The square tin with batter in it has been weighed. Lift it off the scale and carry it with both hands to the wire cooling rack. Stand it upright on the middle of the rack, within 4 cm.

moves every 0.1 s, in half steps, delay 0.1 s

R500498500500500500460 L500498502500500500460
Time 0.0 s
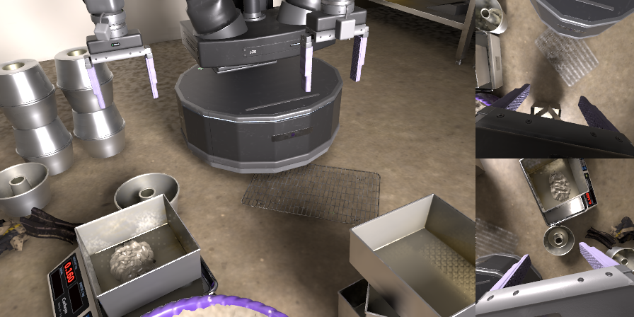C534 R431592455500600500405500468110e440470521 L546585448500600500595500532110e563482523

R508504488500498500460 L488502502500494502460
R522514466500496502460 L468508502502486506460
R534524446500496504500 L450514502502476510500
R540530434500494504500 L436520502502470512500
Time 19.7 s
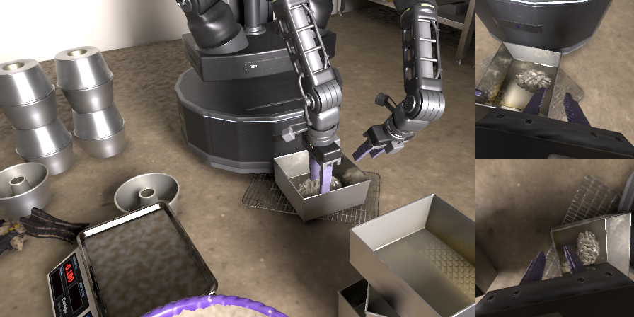C534 R544657450506599510468493594044e510522484 L580654477476582551594507532044e598544507

done
